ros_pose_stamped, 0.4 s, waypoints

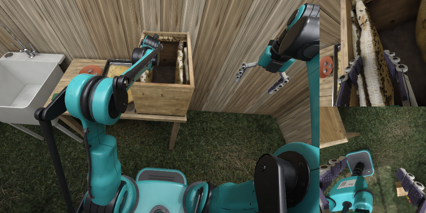R 454 -351 425, 0 0 -100, -42 -91 0, 116. L 774 125 299, 65 16 -75, 0 -98 -21, 56. Camera 45 4 862, 54 4 -84, 7 -100 0
right_pose: {position: {x: 0.4542, y: -0.3509, z: 0.4245}, orientation: {x: -0.976, y: 0.216, z: 0.002, w: 0.001}}
right_gripper: {position: 0.1160}
left_pose: {position: {x: 0.7741, y: 0.1246, z: 0.2993}, orientation: {x: -0.934, y: 0.035, z: -0.343, w: 0.099}}
left_gripper: {position: 0.0562}

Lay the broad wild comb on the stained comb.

right_pose: {position: {x: 0.4540, y: -0.3494, z: 0.4249}, orientation: {x: -0.977, y: 0.214, z: -0.001, w: 0.003}}
left_pose: {position: {x: 0.7741, y: 0.1127, z: 0.2909}, orientation: {x: -0.934, y: 0.035, z: -0.341, w: 0.098}}
left_gripper: {position: 0.0560}
